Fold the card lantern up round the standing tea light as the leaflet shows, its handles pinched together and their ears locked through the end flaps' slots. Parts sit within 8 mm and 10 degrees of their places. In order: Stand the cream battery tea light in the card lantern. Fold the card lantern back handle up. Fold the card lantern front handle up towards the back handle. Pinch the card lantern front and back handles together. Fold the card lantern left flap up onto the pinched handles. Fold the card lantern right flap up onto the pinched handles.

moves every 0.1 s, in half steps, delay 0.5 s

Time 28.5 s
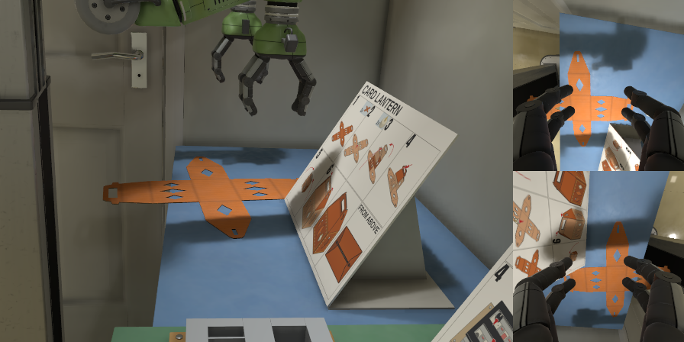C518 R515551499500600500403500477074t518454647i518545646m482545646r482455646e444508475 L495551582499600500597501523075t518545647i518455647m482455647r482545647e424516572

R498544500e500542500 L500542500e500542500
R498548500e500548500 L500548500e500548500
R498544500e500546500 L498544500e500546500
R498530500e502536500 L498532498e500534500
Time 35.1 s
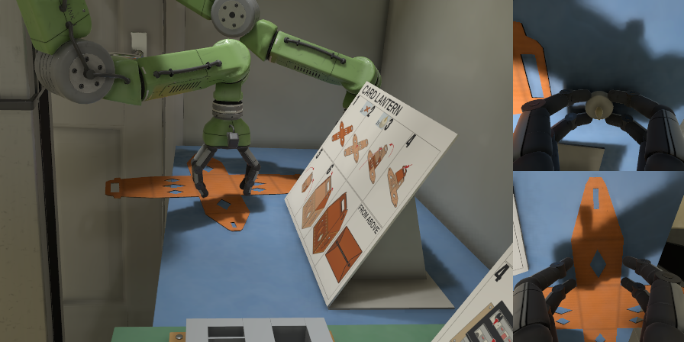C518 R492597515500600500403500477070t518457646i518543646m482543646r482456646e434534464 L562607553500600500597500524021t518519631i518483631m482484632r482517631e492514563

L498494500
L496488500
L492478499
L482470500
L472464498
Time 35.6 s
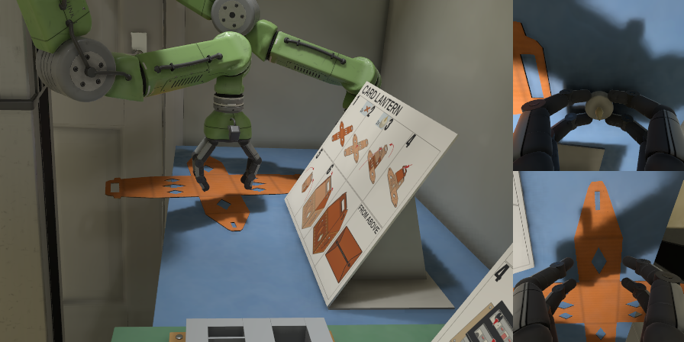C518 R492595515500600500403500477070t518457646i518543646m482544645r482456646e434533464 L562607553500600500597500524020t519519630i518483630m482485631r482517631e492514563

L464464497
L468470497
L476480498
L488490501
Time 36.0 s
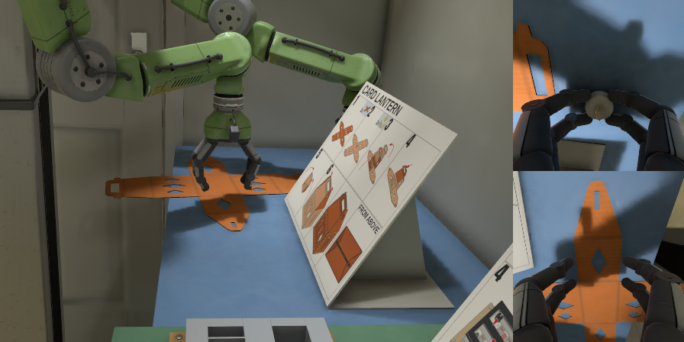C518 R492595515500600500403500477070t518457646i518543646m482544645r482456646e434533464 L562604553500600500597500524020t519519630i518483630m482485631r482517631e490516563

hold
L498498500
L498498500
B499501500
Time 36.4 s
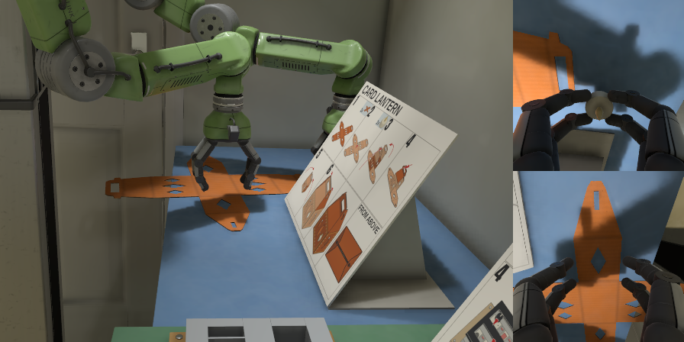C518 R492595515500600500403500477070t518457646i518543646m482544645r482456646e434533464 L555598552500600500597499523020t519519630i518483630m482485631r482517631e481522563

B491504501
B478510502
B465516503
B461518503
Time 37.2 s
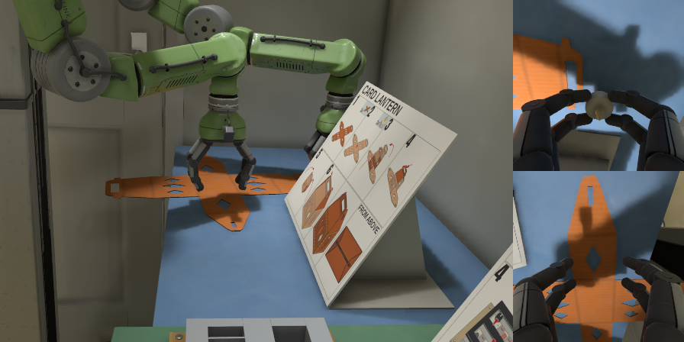C518 R488595516499600500403499476070t518457646i518543646m482544645r482456646e430533465 L550598553499600501597501524020t519519630i518483630m482485631r482517631e475522565

hold
R502500498
hold
hold
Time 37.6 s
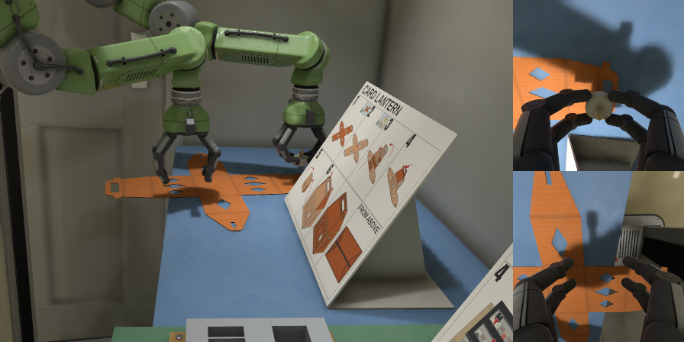C518 R471594520502600500403501476070t518457646i518543646m482544645r482456646e417533468 L534595558501600500597499524020t519519630i518483630m482485631r482517631e461522568

hold
hold
hold
hold
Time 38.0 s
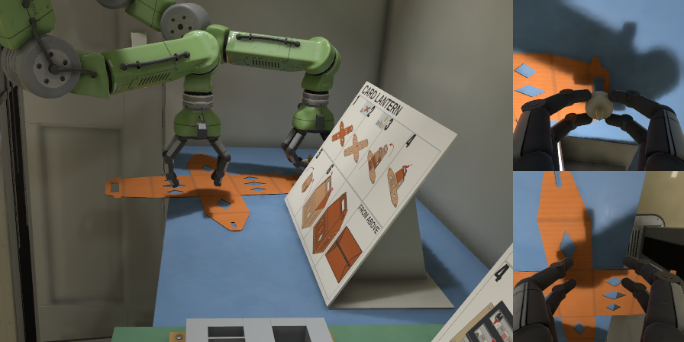C518 R476595519499600500403500476070t518457646i518543646m482544645r482456646e417533468 L539598557499600500597501524020t519519630i518483630m482485631r482517631e462522568

R503498494 L488500497
R505494490t500503496i500497496m500496496r500503496 L469498493
R512490481t500503500i500496500m500495500r500505500 L447498486
R522486474t500508499i500489499m500489499r500511499 L428498482
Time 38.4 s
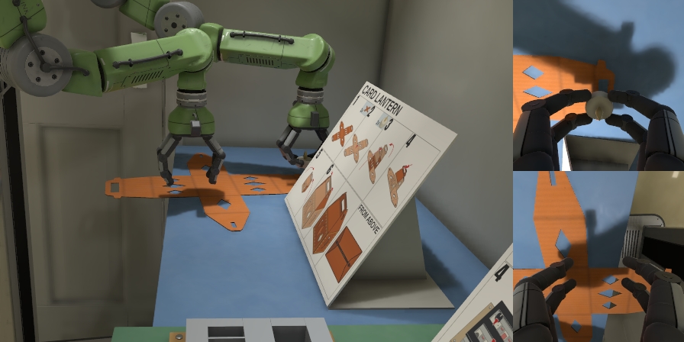C518 R474595519500600500403500476070t518457646i518543646m482544645r482456646e417533468 L536597557500600500597500524020t519519630i518483630m482485631r482517631e461522568

R530484469t500503495i500497494m500497494r500503494 L414500479
R533484467m500498493r500502493 L406500476
R533486465t500500493i500502493m500501493r500499493 L401500474
R533484465t500502495i500499493m500498493r500502493 L401500474
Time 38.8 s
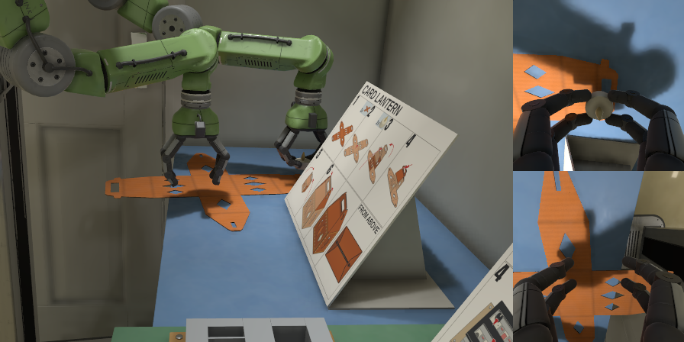C518 R476594518500600500403500476066t518458644i518541644m482541644r482458644e417533468 L534597556500600500597500524020t519519630i518483630m482485631r482517631e459523568

R529484467i500496493m500496493r500504493 L403500474
R528486472m500497495 L410504475500502502500t500491495i500516492m500517489
R522490478t500501498 L420510481
R515492485t500502497 L434518483
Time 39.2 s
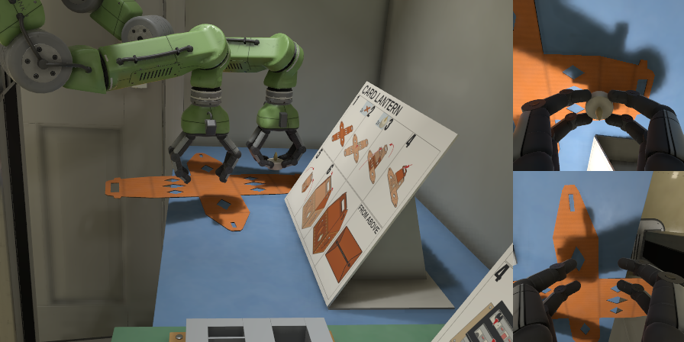C518 R482591511500600500403500476057t518463639i518536639m482536638r482464639e416532471 L516597551501600500597499524020t519519630i518483630m482485631r482517631e443530568

R505496492t500503498i500498499m500498499r500501499 L449522486
R502498496500502500500t500504501i500493498m500493498r500506498 L457524488
Rt500501499i500501500m500501500r500499500 L469518493
Ri500502500m500502500 L477512494
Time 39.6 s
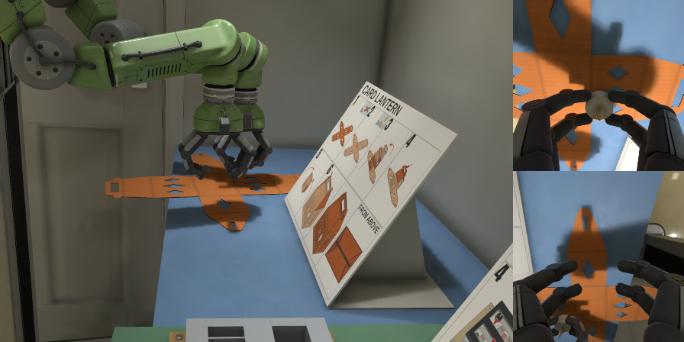C518 R489589505500600500403500476051t518465635i518532631m482532631r482468631e418531474 L497597546501600501597499524020t519519630i518483630m482485631r482517631e426534570

Rt500499497m500504501r500497501
hold
Rt500500499
hold
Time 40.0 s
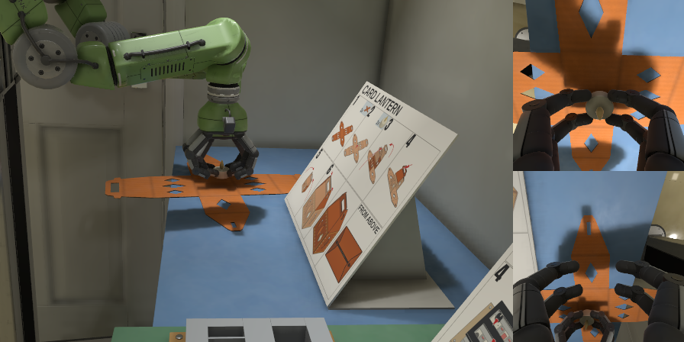C518 R490588503500600500403500477044t518468634i518529630m482529630r482471630e419531475 L487602544500600501597500524020t519519630i518483631m482485631r482518631e417535572

L498500500
hold
R496498500
hold
hold
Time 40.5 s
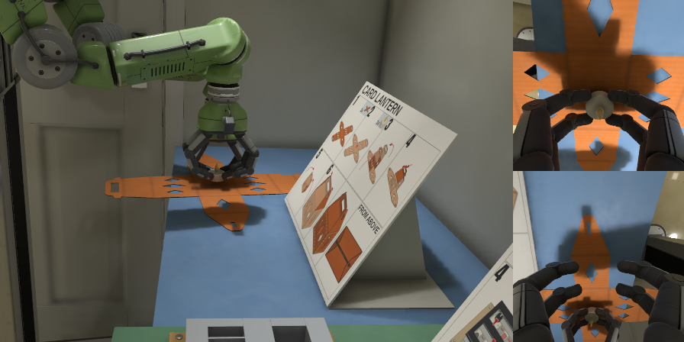C518 R490588503500600500403500477048t518468631i518532630m482532631r482468631e419531475 L486603543500600501597500524020t519519630i518483631m482485631r482518631e415536573

R498500500
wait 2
L500500500
L500504500
L498508500
L498512498
L498512498
L498512498
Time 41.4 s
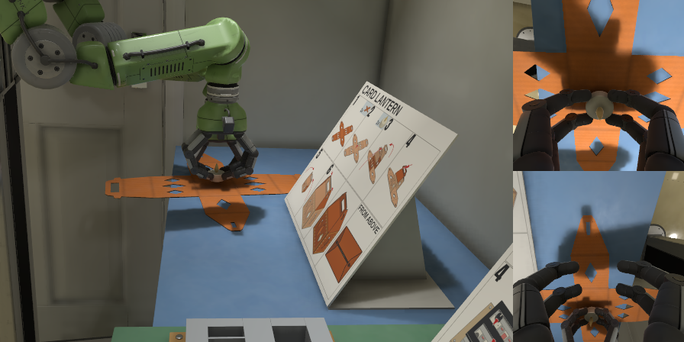C518 R490588503500600500403500477048t518468631i518532630m482532631r482468631e418531475 L486603543500600501597500524020t519519630i518483631m482485631r482518631e415536573

L498508498
L498506498t499493496i501512494m501512492r501487493
Lt500498499i500504499m500505498r500495498
Lt500501500i500499500m500499500r500501500
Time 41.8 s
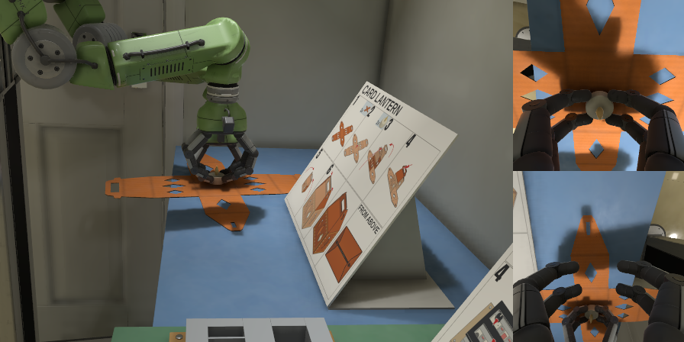C518 R490588503500600500403500477048t518468631i518532630m482532631r482468631e418531475 L486605543500600501597500524020t519519630i518483631m482485631r482518631e415536573

Lt500501500
Lt500502500i500498500m500497500r500502500
Lt500503500i500497500m500497500r500503500
Lt500506500i500494500m500492500r500506500
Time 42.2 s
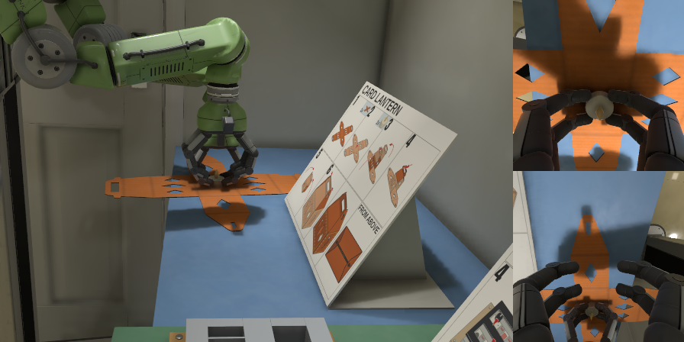C518 R490588503500600500403500477048t518468631i518532630m482532631r482468631e418531475 L486606543500600501597500524020t519519630i518483631m482485631r482517631e415537572

Lt500504500i500494500m500492500
hold
hold
hold
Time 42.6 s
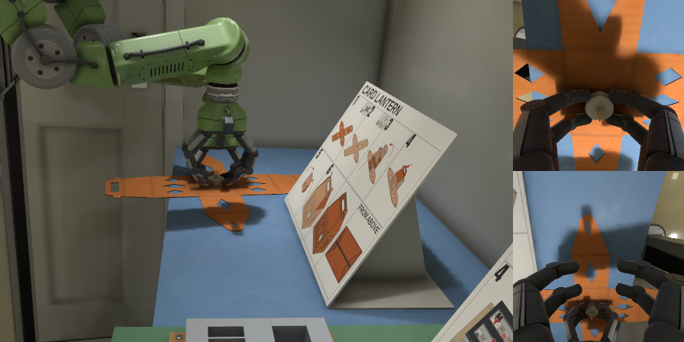C518 R490588503500600500403500477048t518468631i518532630m482532631r482468631e418531475 L486607543500600501597500524023t519520630i518482631m482483631r482519631e415537572

hold
R500500502
R505500514 L498496500
R515502531t500502500i500497500m500497500r500503500 L498490500t500502500i500498500m500498500r500502500
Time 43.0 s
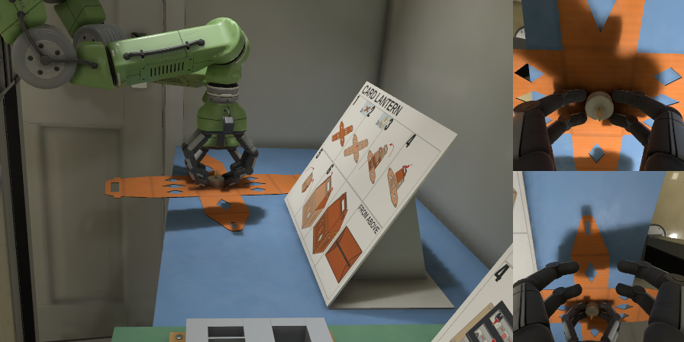C518 R490588503500600500403500477048t518468631i518532630m482532631r482468631e418531475 L486607543500600501597500524033t519525630i518476631m482475631r482524631e415537572

R529502556m500497499r500503499 L498480502t500504500i500496500m500496500r500504500
R541504579t500504499i500493498m500493498r500507498 L498474502t500502500i500498500m500498500r500502500
R550504594t500503500i500497500m500497500r500503500 L499472506t500505500i500495499m500495499r500506499
R552506598t500504500i500498500m500498500r500502500 L497474514t500501500i500498499m500499499r500502499
R556506598t500506498i500494498m500494498r500506498 L494478527t500505502i500494502m500494502r500506502
R558508593t500500499i500499500m500499500r500501500 L489484537t500501500i500499500m500499500r500501500
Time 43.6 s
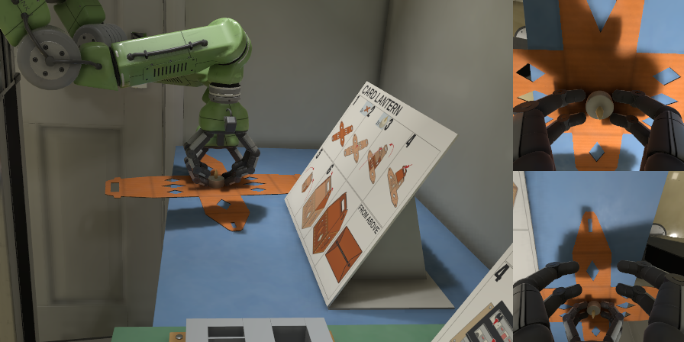C518 R491588506500600500403500477047t518468631i518532630m482532631r482469631e421531476 L485606542500600501597500524034t519525630i518475631m482475631r482525631e415537572

R567512585t500503499i500494498m500494498r500506498 L490488543t500505504i500494506m500494506r500506506
R577518576t500499502i500500502m500500502r500500502 L488490547i500496504m500496504r500504504
R584520569t500504501i500497501m500497501r500503501 L488492549t500506508i500493508m500493508r500507508
R588522565502500498500t500504501i500498502m500498502 L486496549500500500500t499503504i500498502m500498502r500502502
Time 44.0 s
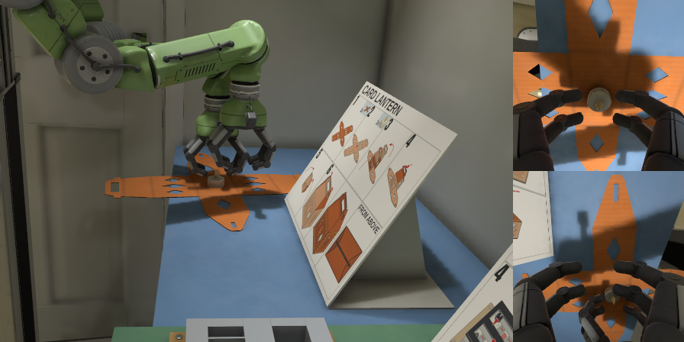C518 R501590523499600500403499477039t518472630i518527630m482527630r482473630e436533483 L485601544500600500597500524043t519530630i518471630m482471630r482529630e414535573

R585524559t500503499i500496499m500496499r500504499 L486502553t499505507i500495507m500495507r500505507
R580526549t500501500i500499500m500499500r500501500 L485508555t500502502i500500501m500500501r500500501
R569526536t500501499i500496499m500496499r500503499 L485512555t500504506i500495507m500495507r500505507
R558524523t500505498i500492497m500492497r500508497 L484514551t500503504i500496505
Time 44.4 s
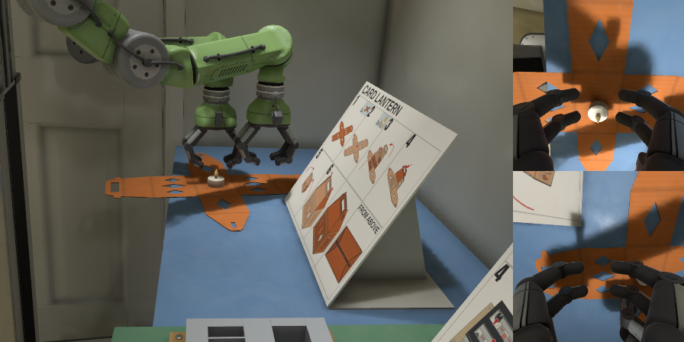C518 R515593541499600499403499476031t518475630i518523629m482523629r482478629e453532496 L483598552500600500597500524053t519534634i518465635m482465635r482535635e410535575

R543520512t500501500i500499500m500499500r500501500 L487518539
R529514506t500499501i500503501m500503501r500497501 L492518525r500501502
Rr500495503 L495520510t500501501
L496518502
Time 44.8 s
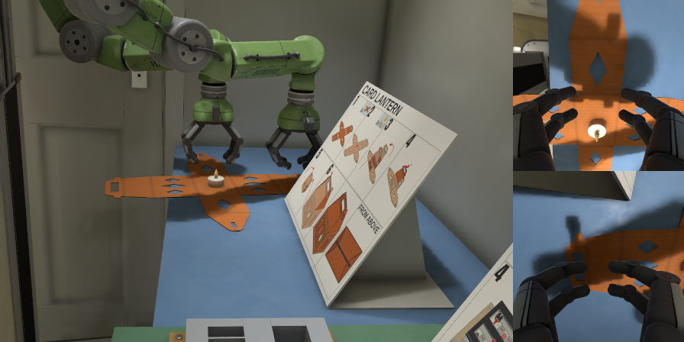C518 R532598553499600499403498476026t518478630i518520630m482520630r482480630e471525509 L481598563500600500597500523063t518539641i518460641m482460641r482540641e405535576

L500514498
L500508498
R500500498 L498508498i500501500
hold
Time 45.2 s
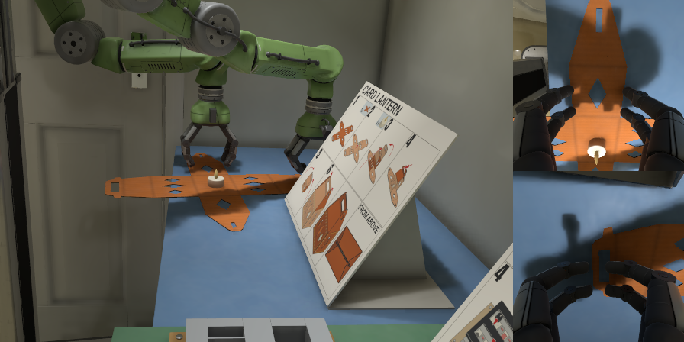C518 R542602557499600499403499476021t518480630i518518629m482517629r482482629e481519515 L479602572500600500597500523070t518542645i518456646m482457646r482543646e402536576

Li500502501
hold
Li500503501m500501501
hold
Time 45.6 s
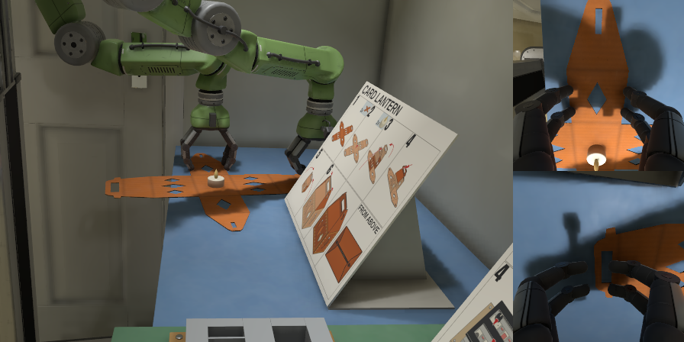C518 R542603557500600500403500476025t518479630i518521630m482521630r482479631e481519515 L479604572500600500597500523072t518543646i518455646m482456645r482544646e402536576

hold
R500498498
Li500504501
hold
R498498498 Lm500502501
hold
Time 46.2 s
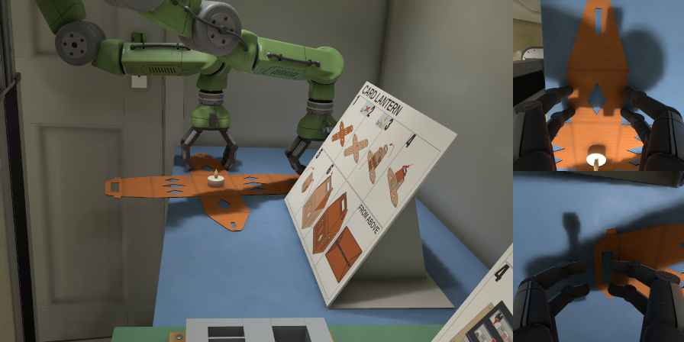C518 R542603557500600500403500476025t518479630i518521630m482521630r482479631e481519515 L479604572499600500597501523072t518543646i518455646m482456646r482543646e403536576

R498504498 L498510498i500505501
R500512498 L498512498i500505500
R500520498 L496514498
R502522500
R500520500
R500516498 Li500506501
R500512498t500507500i500496500m500496500r500505499
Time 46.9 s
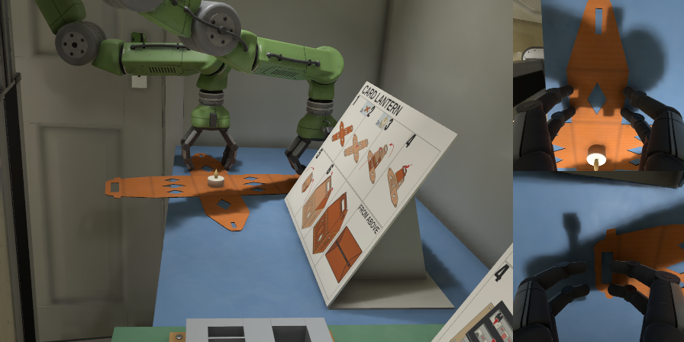C518 R542603557500600500403500476025t518479630i518521630m482521630r482479631e481519515 L479604572499600500597501523072t518543646i518455646m482456646r482543646e403536576

R500506500
Ri500496501m500496501r500505500
Rt500503500i500496501m500496501r500505500 Lm500502501
Ri500496501m500496501r500505501
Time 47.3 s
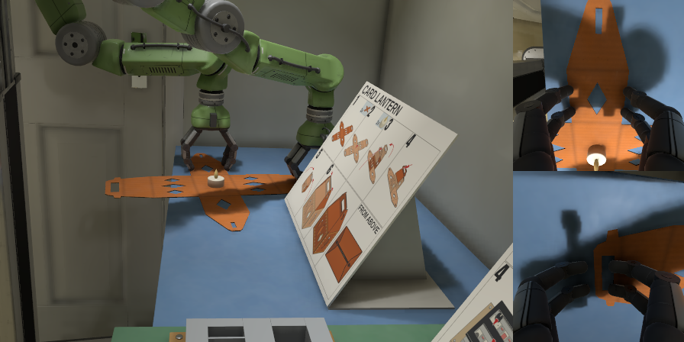C518 R542607557500600500403500476026t518479630i518521630m482521630r482479631e483518516 L479604572499600500597501523072t518543646i518455646m482456646r482544646e403536576

R498504498t500502500i500495500m500495500r500505500 Li500507500
Rt500503500i500495500m500495500r500505500
Rt500503500i500495500m500495500r500505500
Rt500503500i500495500m500495500r500505500
